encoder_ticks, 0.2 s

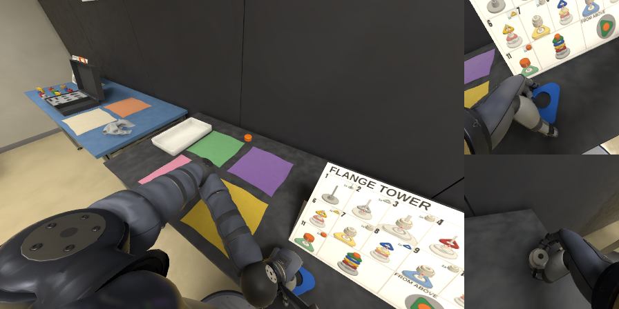R joints 51 57 -52 45 66 -36 47, 648 -628 20, 32 25 -92, 62 -79 0, 42, tips 15 16 124, 23 73 125, 6 74 125, -10 42 56, -22 41 52. L joints 63 15 -113 132 10 -88 124, 293 -69 11, -4 -34 -94, -99 14 0, 71, tips 16 13 123, 15 -104 124, 6 -43 75, -10 -40 66, -22 -39 59. Torso joints 689. Base. Head 30 42. Camera 122 42 588, 64 37 -67, 50 -87 0
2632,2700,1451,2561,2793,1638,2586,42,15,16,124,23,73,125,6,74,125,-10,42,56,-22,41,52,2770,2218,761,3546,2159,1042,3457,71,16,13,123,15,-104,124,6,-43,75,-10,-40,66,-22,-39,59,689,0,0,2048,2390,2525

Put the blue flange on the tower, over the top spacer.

2633,2699,1451,2560,2794,1638,2585,28,16,34,121,23,65,123,6,64,122,-10,42,56,-21,41,52,2766,2216,756,3543,2152,1041,3458,54,14,1,124,15,-100,125,6,-44,75,-10,-40,66,-21,-39,58,689,0,0,2048,2389,2525
